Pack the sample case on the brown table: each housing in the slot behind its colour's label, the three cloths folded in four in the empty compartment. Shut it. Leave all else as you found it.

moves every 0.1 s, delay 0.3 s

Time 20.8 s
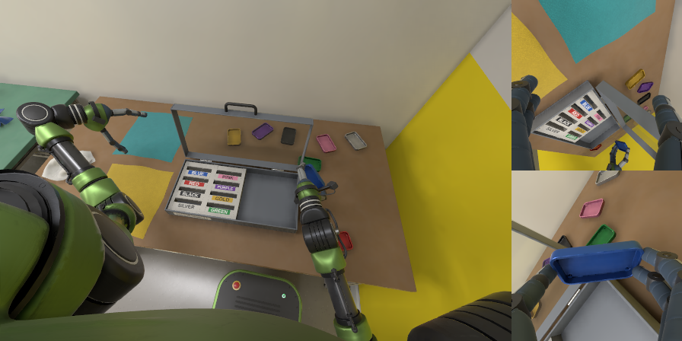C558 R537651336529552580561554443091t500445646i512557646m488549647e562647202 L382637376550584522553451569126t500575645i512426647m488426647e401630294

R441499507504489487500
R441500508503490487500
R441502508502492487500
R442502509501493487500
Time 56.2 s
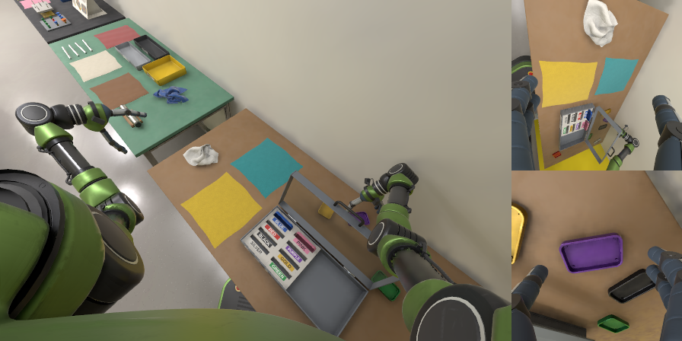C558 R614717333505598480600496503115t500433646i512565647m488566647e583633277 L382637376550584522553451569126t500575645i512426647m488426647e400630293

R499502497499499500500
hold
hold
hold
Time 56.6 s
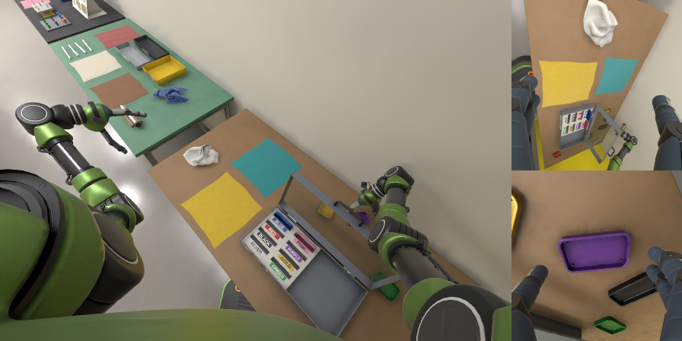C558 R613721331505597478600497508115t500433646i512565647m488566647e583632278 L382637376550584522553451569126t500575645i512426647m488426647e400630293

R500503498
R500507498
R500511498
R500513498
R500514498
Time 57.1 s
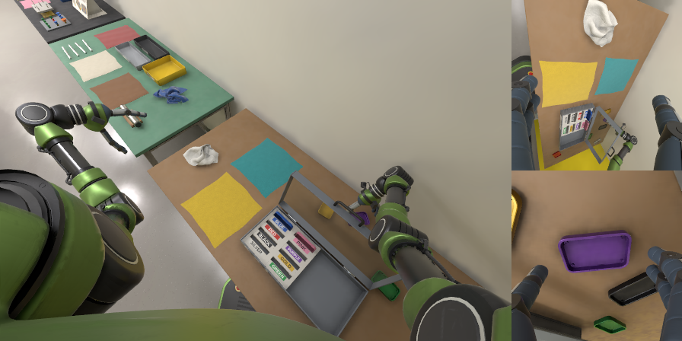C558 R613722331505597478600497508115t500433646i512565647m488566647e584631279 L382637376550584522553451569126t500575645i512426647m488426647e400630293

R500513498
R501511498500500500500
R500507498e517468525
R500503497e513474520
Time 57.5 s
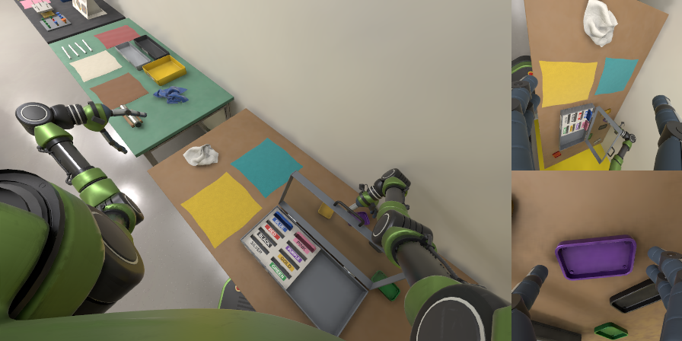C558 R613726331505597477600497508115t500433646i512565647m488566647e586628282 L382637376550584522553451569126t500575645i512426647m488426647e400630293

R499500498e507486511
hold
hold
hold
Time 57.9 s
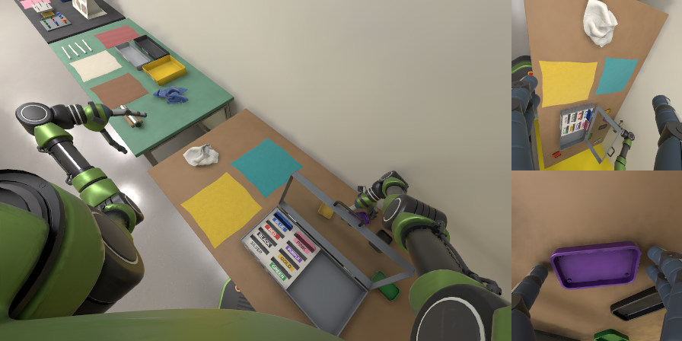C558 R613730331505597477600497508115t500433646i512565647m488566647e591619289 L382637376550584522553451569126t500575645i512426647m488426647e400630293

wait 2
Rt500508500i500493500m500493500
Rt500512500i500489500m500489500
Rt500511500i500489500m500490500
Rt500503500i500496500m500495500
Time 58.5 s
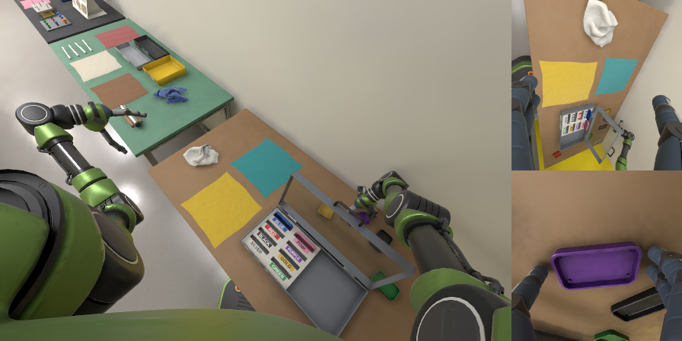C558 R613730331505597477600497508115t500433646i512565647m488566647e591618290 L382637376550584522553451569126t500575645i512426647m488426647e400630293

Rt500502500m500501500
Rt500506501i500496501m500498501
Rt500510501i500494501m500495501
Ri500493501m500494501
Rt500510500i500491500m500492500
hold
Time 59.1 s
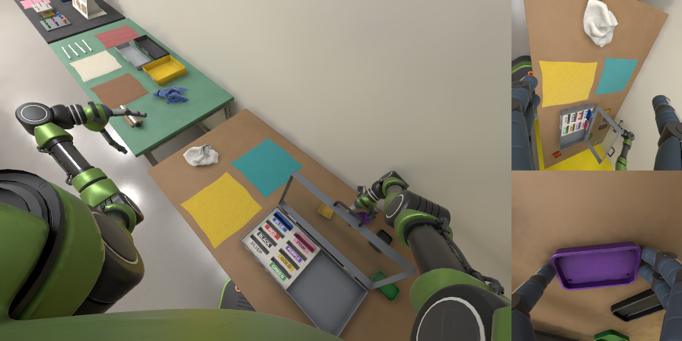C558 R613730330505597477600497508096t500444646i512557647m488557647e591618290 L382637376550584522553451569126t500575645i512426647m488426647e400630293

Ri500490500
Ri500490501
hold
hold
hold
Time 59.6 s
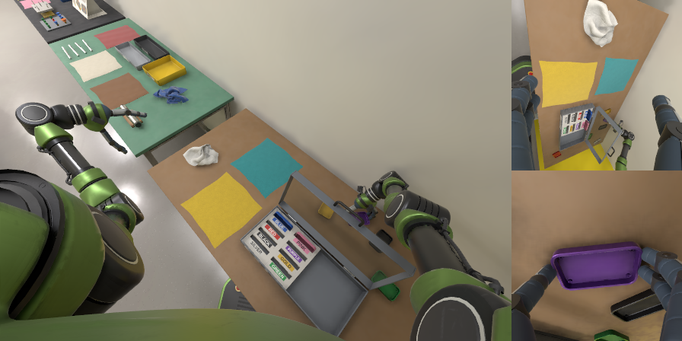C558 R613730331505597477600497508095t500444645i512557647m488556647e591618290 L382637376550584522553451569126t500575645i512426647m488426647e400630293

R500495499e492517488
R500489498
R499482497
R500476497501501500500
R503472502502503499500t500512501i500486501
R507469507503506497500
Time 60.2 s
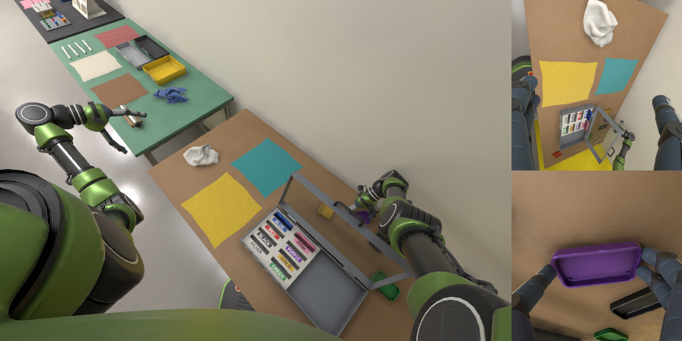C558 R613728331505597477600497508093t500445645i512557647m488553647e588624286 L382637375550584522553451569126t500575645i512426647m488426647e400630293

R509468511505509496500
R510467513506512495500
R511465513508513495500
R510461512509514495500
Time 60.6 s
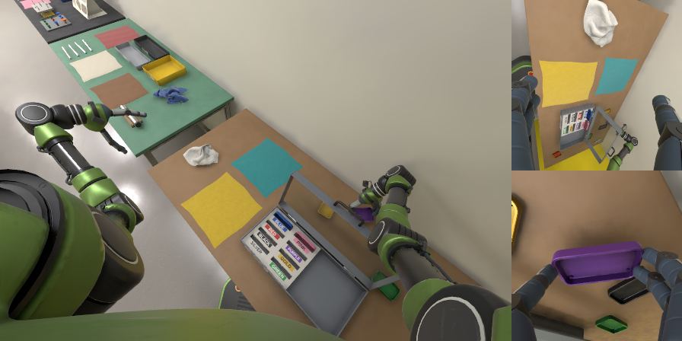C558 R614718332506598480600495504091t500446645i512558647m488550647e583633278 L382637376550584522553451569126t500575645i512426647m488426647e400630294

R508458510509514495500
R506455509509514495500
R504454507509514495500
R501453506509513495500
